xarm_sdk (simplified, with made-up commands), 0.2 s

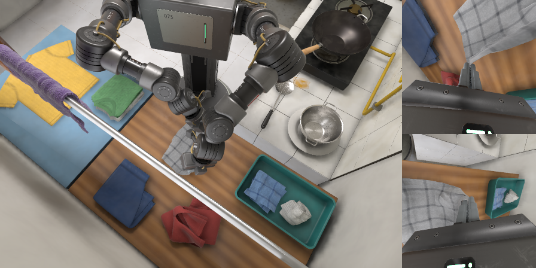R 481 195 897, 5 58 -81, 7 81 58, 2. L 644 136 899, 13 -28 -95, -40 87 -30, 2. Base. Camera 841 224 1751, -37 -9 -93, -22 98 -1
right.set_servo_cartesian([481.5, 194.9, 896.9, 144.4, -0.1, 175.0])
right.set_gripper_position(13)
left.set_servo_cartesian([644.1, 136.1, 898.8, -162.3, 0.2, -155.3])
left.set_gripper_position(13)
base.move(0.0, 0.0, 0.0)

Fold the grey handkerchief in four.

right.set_servo_cartesian([482.9, 199.0, 895.7, 144.3, -0.2, 175.0])
right.set_gripper_position(0)
left.set_servo_cartesian([645.9, 139.4, 898.6, -162.3, 0.1, -154.3])
left.set_gripper_position(0)
base.move(0.1, 0.0, 0.0)
